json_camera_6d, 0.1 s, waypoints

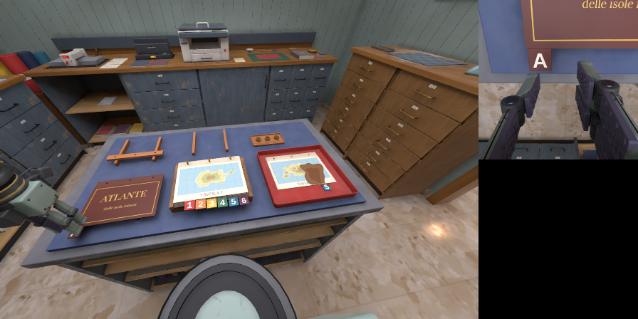R -446 169 411, 1 71 70, 99 -12 11, 38. Base. Camera 1350, 0 -71 -71
{"arm": {"position": [-0.446, 0.169, 0.411], "rotation": [-0.163, -0.692, 0.703, 0.987, -0.124, 0.107], "gripper": 0.038}, "base": [0.000, 0.000, 0.000]}

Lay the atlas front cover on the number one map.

{"arm": {"position": [-0.469, 0.188, 0.425], "rotation": [-0.170, -0.692, 0.701, 0.985, -0.123, 0.118], "gripper": 0.038}, "base": [0.001, 0.000, -0.001]}
